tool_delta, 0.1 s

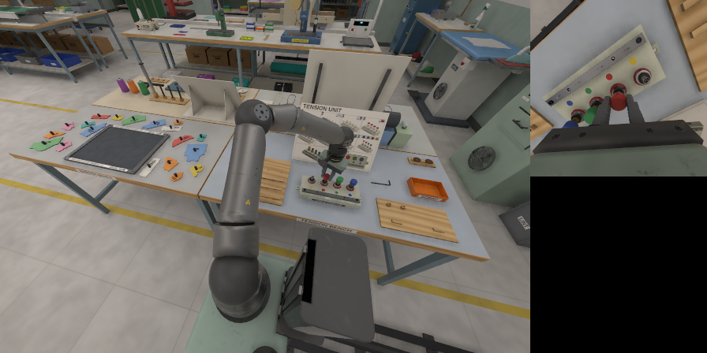R 284 641 539, 1 100 0, -74 0 68, 27. Base. Camera 735, 0 77 64, 100 0 0

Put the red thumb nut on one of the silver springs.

R500500500500500500514
